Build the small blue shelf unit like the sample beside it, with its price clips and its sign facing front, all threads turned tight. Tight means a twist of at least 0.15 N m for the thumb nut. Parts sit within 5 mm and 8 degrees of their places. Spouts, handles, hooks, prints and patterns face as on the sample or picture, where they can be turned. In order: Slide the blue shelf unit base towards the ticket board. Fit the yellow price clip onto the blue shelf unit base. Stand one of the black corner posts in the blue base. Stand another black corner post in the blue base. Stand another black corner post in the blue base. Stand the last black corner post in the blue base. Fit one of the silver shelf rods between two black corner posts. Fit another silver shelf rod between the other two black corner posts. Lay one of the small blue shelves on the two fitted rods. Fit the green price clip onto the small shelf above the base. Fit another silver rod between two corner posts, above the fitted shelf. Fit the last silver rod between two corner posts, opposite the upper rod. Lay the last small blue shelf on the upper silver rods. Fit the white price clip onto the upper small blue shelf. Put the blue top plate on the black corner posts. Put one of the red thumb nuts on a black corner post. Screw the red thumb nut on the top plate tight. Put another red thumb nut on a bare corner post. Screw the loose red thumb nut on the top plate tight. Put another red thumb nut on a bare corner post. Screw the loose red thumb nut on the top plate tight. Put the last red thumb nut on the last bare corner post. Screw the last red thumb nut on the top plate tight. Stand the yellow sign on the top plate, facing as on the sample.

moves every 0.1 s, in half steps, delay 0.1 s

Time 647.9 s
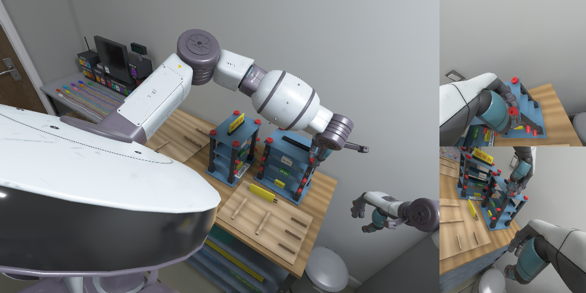C542 R635674356500600500497500600031t522532653i533584654m509583654e623595220 L604655409499600500463500407018t522461653i534424654m509421654e489566417

L498498501497594497500e419526546
L500498502496584499500
L500498500496576499500t499487496i499506498
L501498502497568497500e464532522
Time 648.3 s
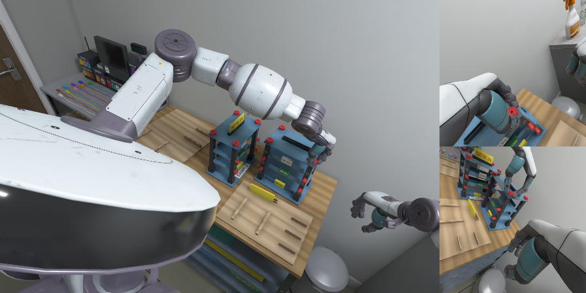C542 R635674356500600500497500600031t522532653i533584654m509583654e623595220 L604655409499600500412499453018t522461653i534424654m509421655e473570426

L501498502497562497500
L502498500496560499500
L502498500496560499500e493584521
L504498501496562499500e499616520
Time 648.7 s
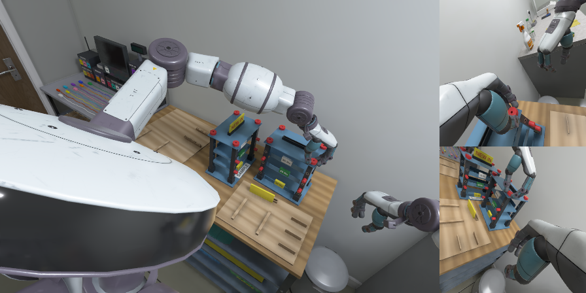C542 R635674356500600500497500600031t522532653i533584654m509583654e623595220 L603655409499600500400499499018t521462653i533424654m509421655e468578430

L504498501498566500500e514634512
L504498499498572500500i499503499e536634496
L504498499498578501500e558626479
L504498499498588501500e586614459
